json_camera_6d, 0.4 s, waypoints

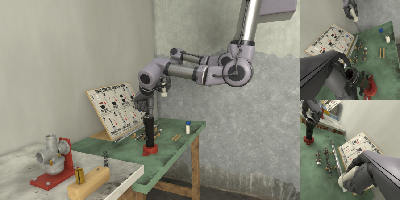R 84 -59 1359, 4 99 14, -96 8 -28, 20, tips 15 26 124, 22 60 125, 5 60 124, -12 43 56, -28 40 51. L -9 75 983, 5 98 18, 29 16 -94, 37, tips 15 -11 112, 24 -82 115, 5 -43 72, -11 -40 63, -27 -38 58. Base. Camera 415, -6 -98 -18
{"right": {"position": [0.084, -0.059, 1.359], "rotation": [0.290, 0.124, -0.949, -0.956, 0.080, -0.282], "gripper": 0.020, "thumb": [0.015, 0.026, 0.124], "index": [0.022, 0.060, 0.125], "middle": [0.005, 0.060, 0.124], "ring": [-0.012, 0.043, 0.056], "little": [-0.028, 0.040, 0.051]}, "left": {"position": [-0.009, 0.075, 0.983], "rotation": [0.956, -0.098, 0.277, 0.290, 0.159, -0.944], "gripper": 0.037, "thumb": [0.015, -0.011, 0.112], "index": [0.024, -0.082, 0.115], "middle": [0.005, -0.043, 0.072], "ring": [-0.011, -0.040, 0.063], "little": [-0.027, -0.038, 0.058]}, "base": [0.000, 0.000, 0.000]}

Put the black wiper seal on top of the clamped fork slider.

{"right": {"position": [0.172, -0.068, 1.326], "rotation": [0.290, 0.124, -0.949, -0.956, 0.080, -0.282], "gripper": 0.005, "thumb": [0.018, 0.053, 0.115], "index": [0.021, 0.045, 0.119], "middle": [0.005, 0.048, 0.117], "ring": [-0.012, 0.043, 0.056], "little": [-0.027, 0.040, 0.051]}, "left": {"position": [0.031, 0.012, 0.962], "rotation": [0.960, -0.069, 0.272, 0.281, 0.240, -0.929], "gripper": 0.034, "thumb": [0.015, -0.013, 0.111], "index": [0.024, -0.080, 0.113], "middle": [0.005, -0.043, 0.074], "ring": [-0.011, -0.040, 0.066], "little": [-0.027, -0.037, 0.059]}, "base": [0.000, 0.000, 0.000]}
